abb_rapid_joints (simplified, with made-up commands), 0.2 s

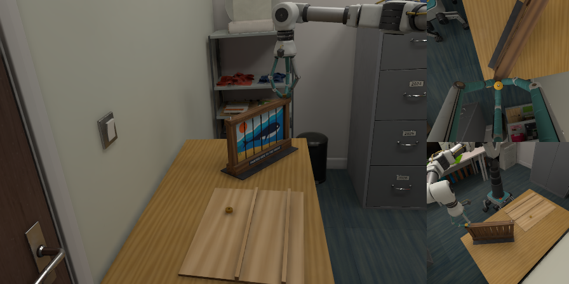R joints 65 84 -52 56 -97 95 -158, 430 -737 222, 0 0 -100, 62 -79 0, 16, tips 0 -13 199, 13 8 200, -12 8 199. Torso joints 317. Base. Camera 679 574 595, 3 -92 -38, -100 0 -8
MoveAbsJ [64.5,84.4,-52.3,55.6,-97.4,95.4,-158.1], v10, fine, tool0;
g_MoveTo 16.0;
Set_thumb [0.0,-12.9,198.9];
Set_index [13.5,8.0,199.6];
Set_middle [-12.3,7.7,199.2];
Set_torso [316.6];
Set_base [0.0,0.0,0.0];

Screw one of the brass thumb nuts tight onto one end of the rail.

MoveAbsJ [63.9,84.4,-51.5,55.6,-97.5,95.5,-124.7], v20, fine, tool0;
g_MoveTo 1.4;
Set_thumb [0.0,-3.9,195.9];
Set_index [1.4,0.1,194.6];
Set_middle [-1.3,0.8,194.2];
